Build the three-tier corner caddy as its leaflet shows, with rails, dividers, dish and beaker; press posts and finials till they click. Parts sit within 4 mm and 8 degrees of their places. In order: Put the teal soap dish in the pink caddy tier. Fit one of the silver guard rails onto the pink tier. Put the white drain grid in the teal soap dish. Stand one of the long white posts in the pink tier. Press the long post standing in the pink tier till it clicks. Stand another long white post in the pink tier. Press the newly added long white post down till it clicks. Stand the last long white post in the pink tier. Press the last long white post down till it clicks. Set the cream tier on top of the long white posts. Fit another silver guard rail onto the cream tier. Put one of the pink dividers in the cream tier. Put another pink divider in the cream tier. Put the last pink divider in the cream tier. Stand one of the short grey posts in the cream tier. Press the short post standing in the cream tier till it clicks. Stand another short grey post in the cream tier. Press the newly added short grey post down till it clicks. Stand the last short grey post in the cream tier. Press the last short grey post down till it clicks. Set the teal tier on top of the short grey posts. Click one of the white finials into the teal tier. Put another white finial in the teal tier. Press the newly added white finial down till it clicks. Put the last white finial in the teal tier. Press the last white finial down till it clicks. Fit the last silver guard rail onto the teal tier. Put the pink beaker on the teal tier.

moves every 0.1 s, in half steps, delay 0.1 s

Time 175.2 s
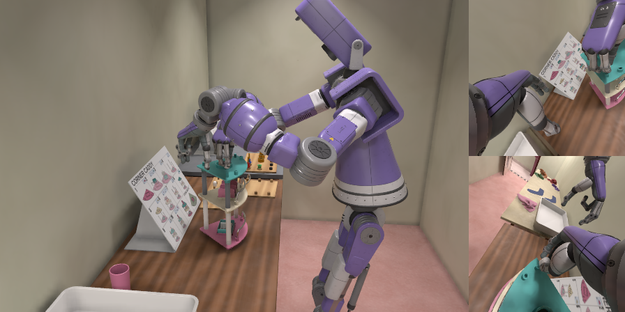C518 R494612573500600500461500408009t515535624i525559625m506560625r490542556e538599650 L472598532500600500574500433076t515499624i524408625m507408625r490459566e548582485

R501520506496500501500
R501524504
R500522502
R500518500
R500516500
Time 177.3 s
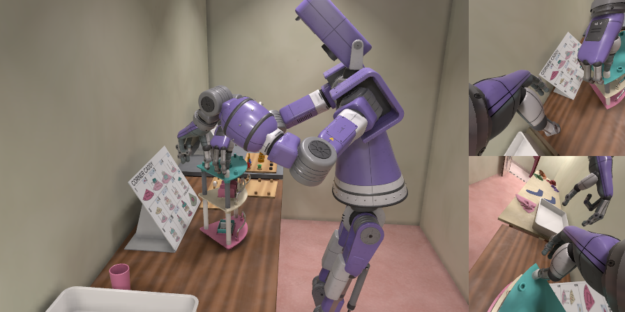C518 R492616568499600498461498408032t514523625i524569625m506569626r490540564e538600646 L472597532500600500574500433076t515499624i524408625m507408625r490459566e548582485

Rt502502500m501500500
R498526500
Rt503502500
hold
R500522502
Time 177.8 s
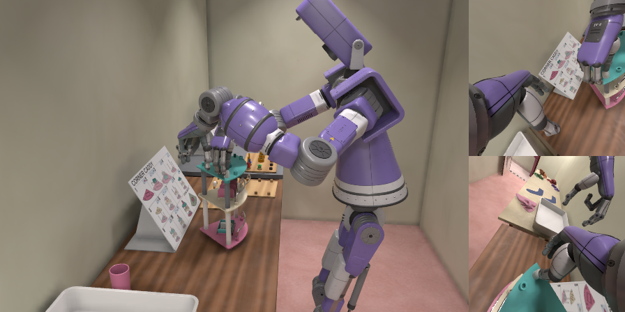C518 R492616568499600499461499408031t513523624i523569625m507569626r490540566e538600646 L472598532500600500574500433076t515499624i524408625m507408625r490459566e548582485

R500504500t504502501
R499480502t504503501
R498442511496504501500
R498416527499510502500t500499500i500501500m500501500
R495440557500520500500t498498500
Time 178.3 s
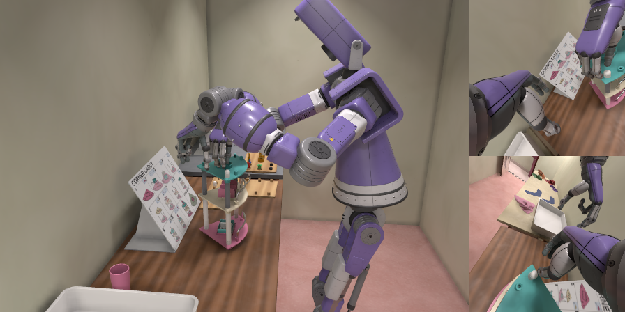C518 R492608570499600499459499409028t517526625i523569625m507569626r490540566e537597646 L472597532500600500574500433076t515499624i524408625m507408625r490459566e548582485

R489478587500530498500e509498566
R488512606500536498500e524512587
R487530612500538500500t499499500
R487538610500538500500
R488540614500540498500
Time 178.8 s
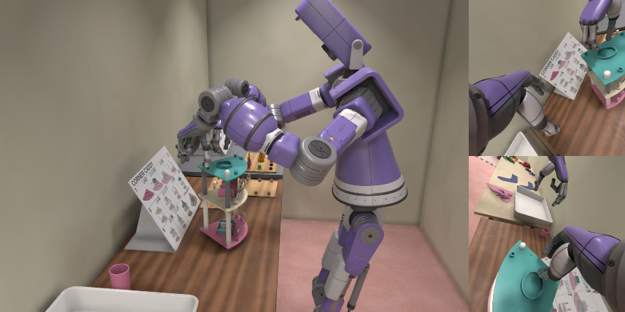C518 R488608599499600499431498428032t515524625i523570625m507570626r490540566e543599668 L472597532500600500574500433076t515499624i524408625m507408625r490459566e548582485

R488538614501538498500
R487540612502538500500
R486540614502540500500
R487538612500538500500
R488540614500540500500
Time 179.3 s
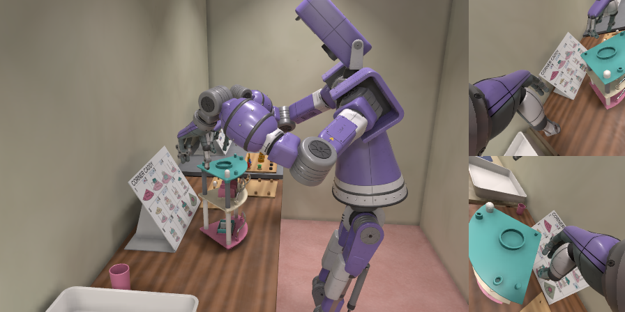C518 R485619630499600499409499459032t515523625i523570625m507570626r490540566e557604685 L472597532500600500574500433076t515499624i524408625m507408625r490459566e548582485

R487540610502540500500
R487540612501538498500
R487540612500538498500
R487538612502540500500
R488538614502540500500
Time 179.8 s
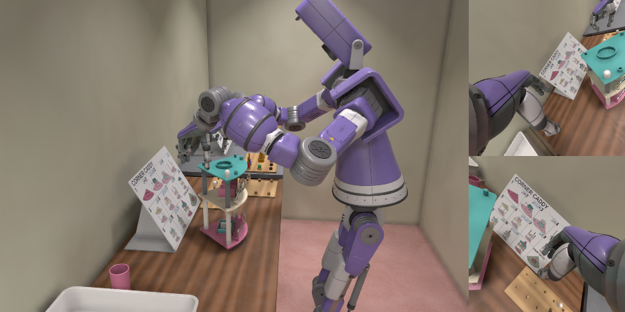C518 R481629662500600499400500495032t515523625i523570625m507570626r490540566e569606695 L472597532500600500574500433076t515499624i524408625m507408625r490459566e548582485

R487538612500538500500
R489540611502538500500
R488540614502540500500
R487544612502540500500
R487554604502538501500
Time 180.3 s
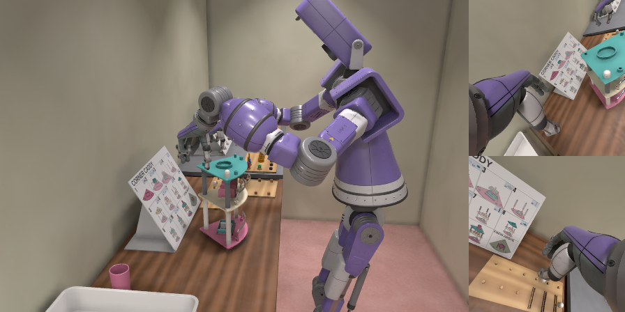C518 R478639690500600499404501528032t515523625i523570625m507570626r490540566e574606697 L472597532500600500574500433076t515499624i524408625m507408625r490459566e548582485

R489570595502534501500
R491588576500526500500
R493602557500520500500e487516478
R496608534502514501500e486520475
R497598515502506501500
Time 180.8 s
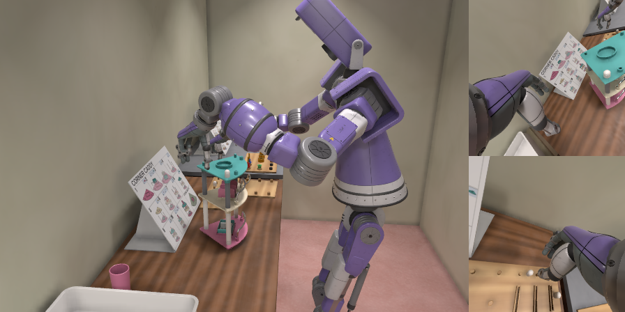C518 R476664712500600499415501553032t515523625i523570625m507570626r490540566e571609693 L472598532500600500574500433076t515499624i524408625m507408625r490459566e548582485

R499576502
R499552496
R499526496
hold
hold
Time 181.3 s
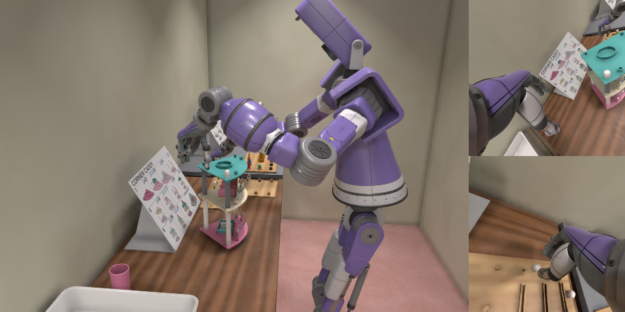C518 R476677713500600500416500554032t515523625i523570625m507570626r490540566e569612688 L472597532500600500574500433076t515499624i524408625m507408625r490459566e548582485

hold
hold
R500526500
R498548500t500504500i500497500m500496500
R498550499t500506500i500495500m500494500
R498540500502502500500t500506500
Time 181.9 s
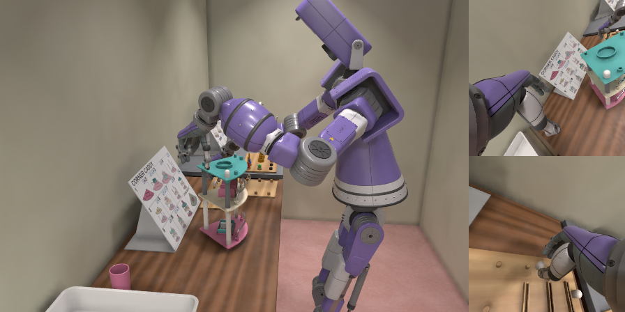C518 R475685712500600499416500554026t515526625i523568625m507567626r490540566e566613684 L472598532500600500574500433076t515499624i524408625m507408625r490459566e548582485

R500522500t500506500i500495500m500494500
Rt500505500i500495500m500494500
Rt500505500i500495500m500494500
Rt500505500i500495500m500494500
Rt500501499i500495500m500499499
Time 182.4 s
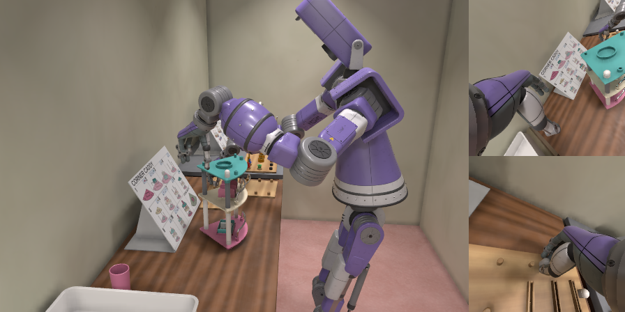C518 R475687713500600500416500554013t515532625i523560625m507560626r490540566e564613683 L472597532500600500574500433076t515499624i524408625m507408625r490459566e548582485

Ri500495500
Rt500503499i500498500m499497499
Rt501510498i500498499m499494498
R500498500t501513497i499498498m499493498r500500497
R500478500t501513496i499496498
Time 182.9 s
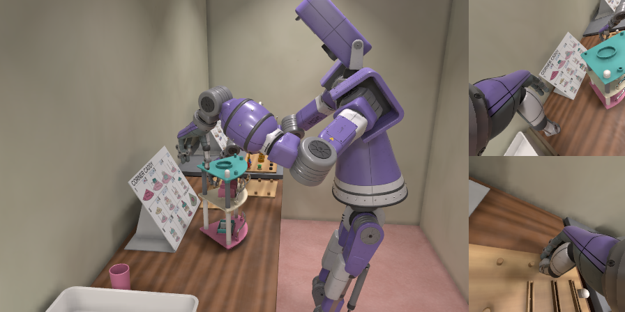C518 R475687712500600500416500554010t515533625i524558625m506559626r490540565e564613683 L472598532500600500574500433076t515499624i524408625m507408625r490459566e548582485

R500452498500498500500i499495498m500493497r500500497
R499428480500496500500t500512497m500492497r500500497
R499414459500492500500i499494498r500500497
R498418431500486500500t500514496m500491496
R497428406498484500500t501516495i498494498r500501497
